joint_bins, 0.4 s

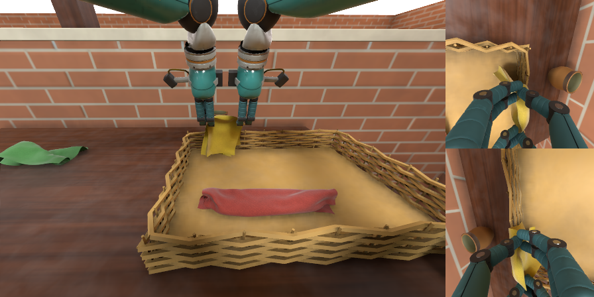R joints 94 37 -81 80 70 -71 -113, 608 -57 132, 41 1 -91, -91 -1 -41, 0, tips 0 -5 143, 12 3 144, -12 7 145. L joints 94 35 -81 79 -111 71 70, 604 42 132, 41 0 -91, 91 2 41, 0, tips 0 5 143, 12 -3 144, -12 -8 146. Torso joints 479. Base. Head 0 29. Camera 199 0 260, 88 0 -48, 0 -100 0

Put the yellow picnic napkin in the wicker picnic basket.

124 133 126 149 123 125 143 0 128 128 128 128 128 128 128 128 128 124 133 126 148 123 131 143 0 128 128 128 128 128 128 128 128 128 128 128 128 128 128 128
